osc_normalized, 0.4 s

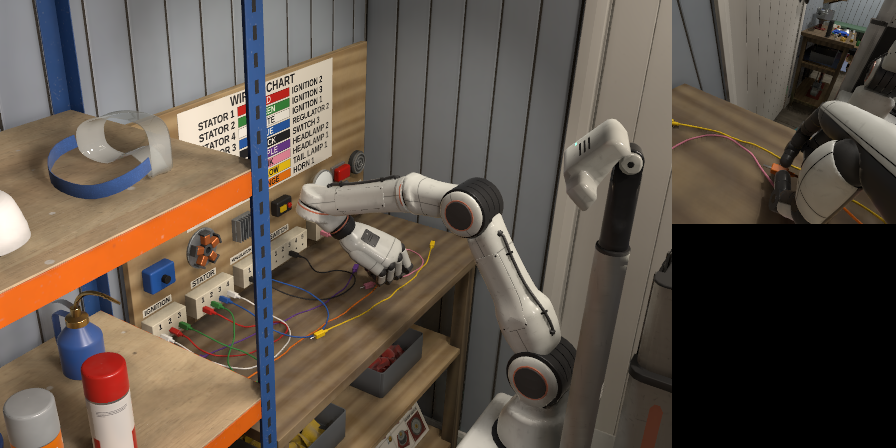R 533 -192 28, 5 -42 -91, -99 -12 0, 0, tips 24 51 155, 26 78 157, 10 65 89, -14 62 79, -31 59 71. Base. Camera -291 1284 1011, 50 -74 -45, -83 -56 1

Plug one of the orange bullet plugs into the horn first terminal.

[0.086, -0.188, 0.050, -0.002, 0.004, 0.065, 1.00, 0.000, 0.000, 0.000, 0.000, 0.000, 0.000, 0.000, 0.000, 0.000, 0.000, 0.000, 0.000, 0.000, 0.000, 0.000, 0.000, 0.000, 0.000]
